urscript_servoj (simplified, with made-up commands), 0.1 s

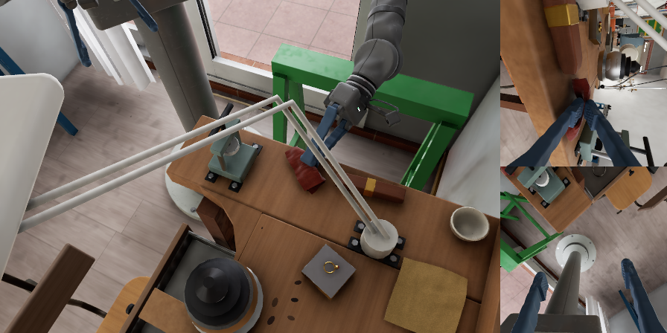R joints 111 33 -74 124 -104 127 -140, 327 -94 241, 0 0 -100, 20 -98 0, 124. L joints 56 62 -74 99 -44 28 -3, 602 174 29, 46 -83 -32, 1 -36 93, 2. Camera 952 -9 731, -48 8 -87, 36 93 -11
right: servoj([1.9343, 0.5837, -1.2910, 2.1722, -1.8215, 2.2119, -2.4357])
right: rq_move(0)
left: servoj([0.9851, 1.0828, -1.2953, 1.7326, -0.7762, 0.4911, -0.0582])
left: rq_move(252)

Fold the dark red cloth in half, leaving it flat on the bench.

left: servoj([1.1861, 1.0704, -1.4524, 1.7807, -0.9226, 0.4348, 0.1866])
left: rq_move(254)
